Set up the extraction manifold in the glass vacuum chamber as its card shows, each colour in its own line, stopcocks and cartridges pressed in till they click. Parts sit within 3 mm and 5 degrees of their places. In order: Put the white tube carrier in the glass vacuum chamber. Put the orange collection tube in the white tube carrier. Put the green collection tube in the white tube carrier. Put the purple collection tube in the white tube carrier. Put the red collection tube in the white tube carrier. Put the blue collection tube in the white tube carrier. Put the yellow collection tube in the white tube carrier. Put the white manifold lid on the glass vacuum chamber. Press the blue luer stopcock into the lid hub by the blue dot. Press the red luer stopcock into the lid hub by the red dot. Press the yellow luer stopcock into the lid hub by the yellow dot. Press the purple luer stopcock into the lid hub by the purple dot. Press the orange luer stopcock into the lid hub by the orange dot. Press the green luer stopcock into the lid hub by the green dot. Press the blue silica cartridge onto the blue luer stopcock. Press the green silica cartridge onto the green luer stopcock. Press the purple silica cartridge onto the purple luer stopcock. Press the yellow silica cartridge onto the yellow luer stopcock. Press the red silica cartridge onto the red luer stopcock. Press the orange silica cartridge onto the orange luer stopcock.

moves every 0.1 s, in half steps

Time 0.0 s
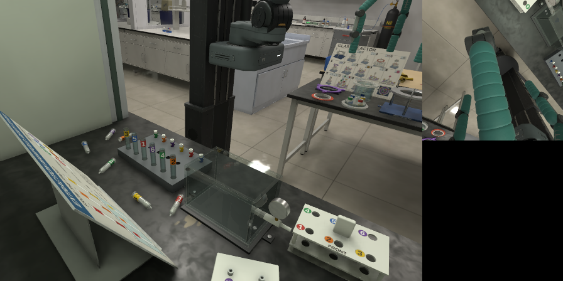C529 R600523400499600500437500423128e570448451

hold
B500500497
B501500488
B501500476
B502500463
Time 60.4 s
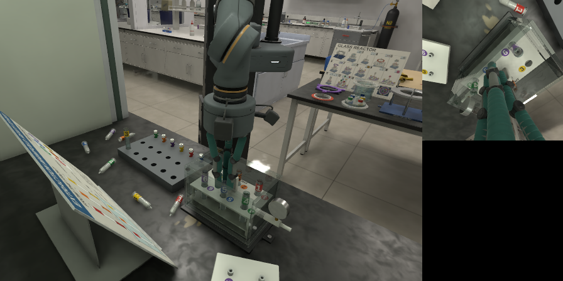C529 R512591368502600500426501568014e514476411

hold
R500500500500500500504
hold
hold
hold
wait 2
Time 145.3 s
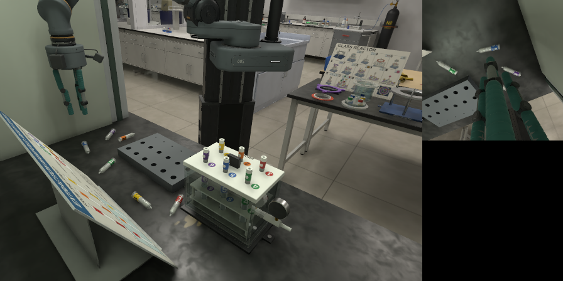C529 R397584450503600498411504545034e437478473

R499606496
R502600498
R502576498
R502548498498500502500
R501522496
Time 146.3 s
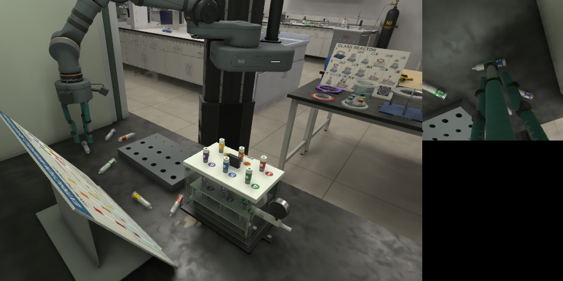C529 R397611450502600497411503545034e432494470

R502524500
R502530500
R502528500
R500520500
hold
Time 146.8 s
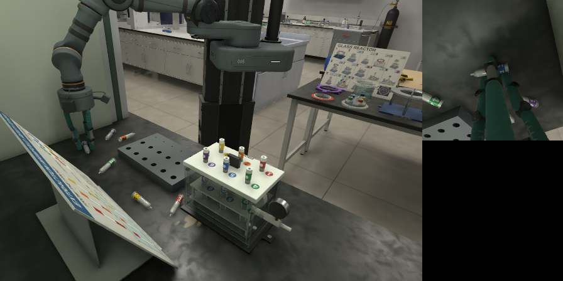C529 R397617450502600497411503545034e431499469

R500502500
hold
R500500500502500500465
hold
hold
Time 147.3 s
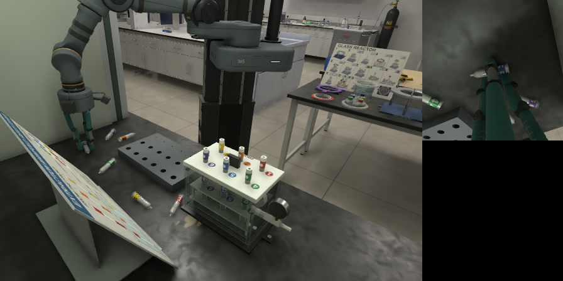C529 R397617450502600498411503545026e431500469

hold
hold
hold
hold
hold
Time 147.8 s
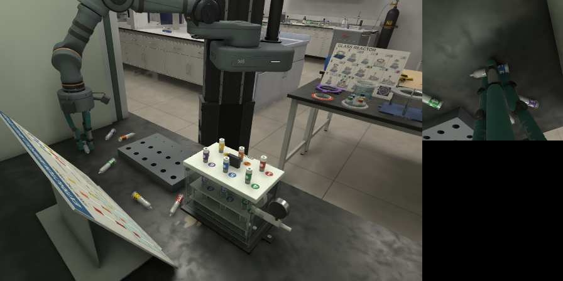C529 R397617450502600498411503545023e431500469

hold
hold
R500486500
R500468500500500502500
R500442502503496506500
R500420502505492509500
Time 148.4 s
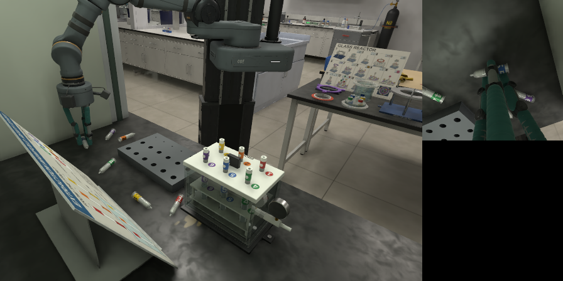C529 R397611450500600498410500544023e433493469

R502404500508490515500
R508398497511490519500
R524402484513486522500e564412483
R544416469516484524500
R564440456516484526500
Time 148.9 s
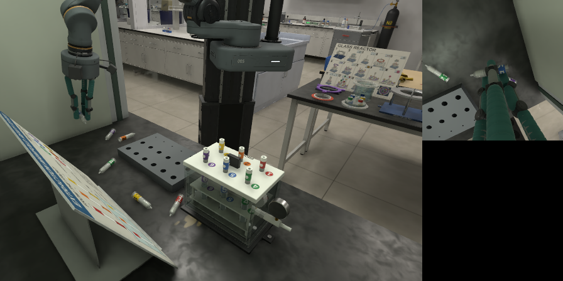C529 R401585447480598505408480533022e447468466

R579462444514484528500
R584474439514482528500
R586478439514482528500
R586482441514484526500
R586482441514486526500
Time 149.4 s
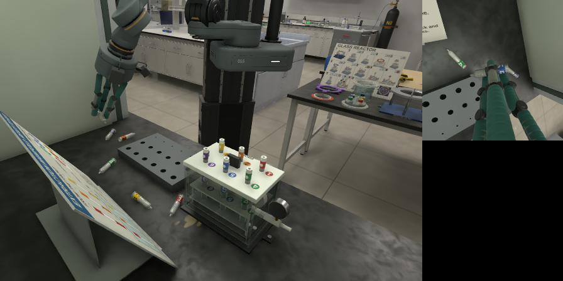C529 R424577432455588511413453514022e472461450

R586482441514484526500
R586480441514484526500
R586480441512484527500
R586480439512484529500
R586480439514484528500
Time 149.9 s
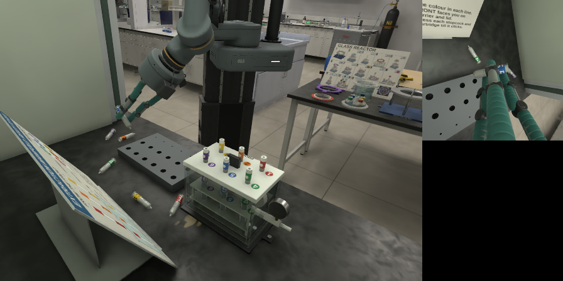C529 R445572417434575512425434497022e498465433

R588480441514484526500
R588480441512484527500
R586480441512482529500
R586480439512482529500
R586480439512484527500
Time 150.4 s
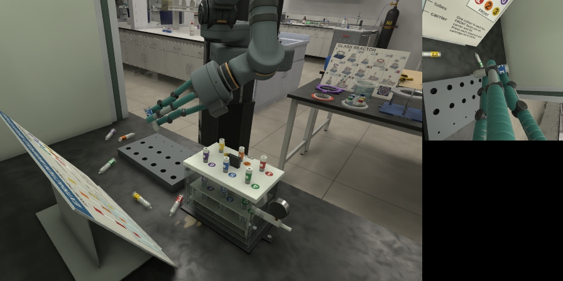C529 R471566399415552507448418476022e527475420

R586478439512484527500
R586478441512482529500
R586480439512482529500
R586480439512482529500
R586480439514482528500
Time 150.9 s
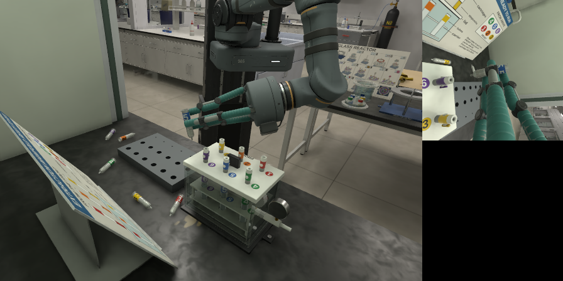C529 R495560383404528498475412461022e552489412

R586480439512482529500
R581488442512482527500
R569498450512484525500
R538514470507488517500
R510526488503494508500
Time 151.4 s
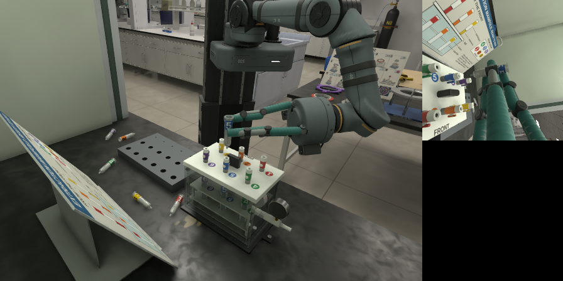C529 R514559370401507487500413450022e570505410

R495520497
R496508499
hold
hold
R500506498500498500500
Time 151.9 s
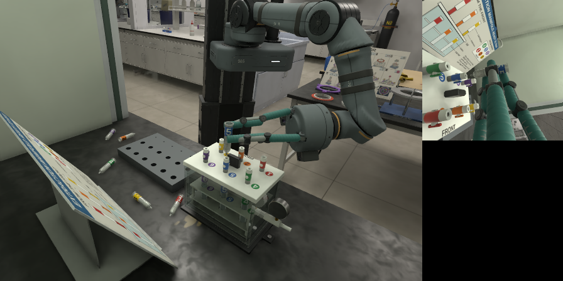C529 R514561370401507486501414450022e570508410

R501512496
R502516498500498500500
R502518500
R500522500
R500524498
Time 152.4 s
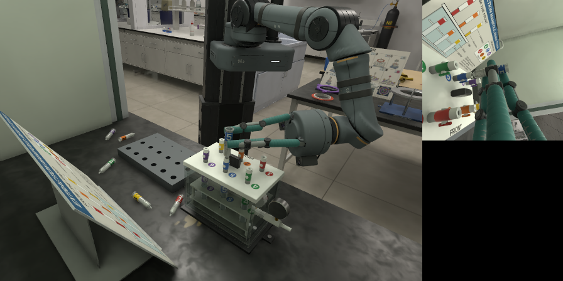C529 R514564369401506485503413451022e570512410

R500520498
hold
R498508498
R498504498
R500500498
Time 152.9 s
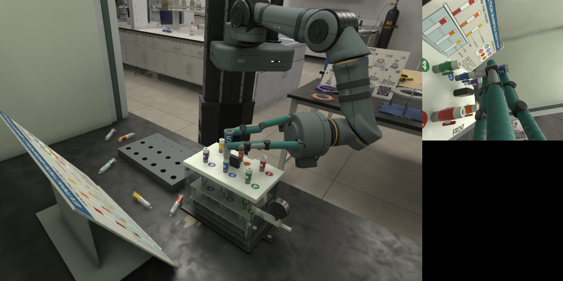C529 R514565370401505485503413451022e570512410

R500498498
hold
hold
hold
hold
R502500500498500500511
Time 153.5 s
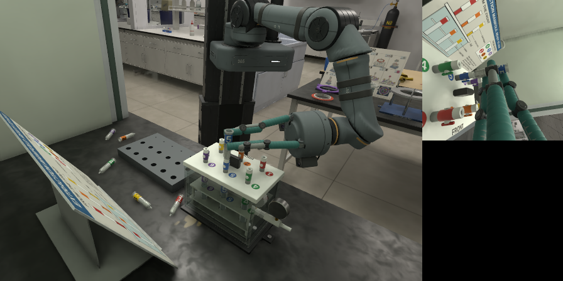C529 R514565369401507485502414450022e570511409

hold
hold
hold
hold
hold
R513498504
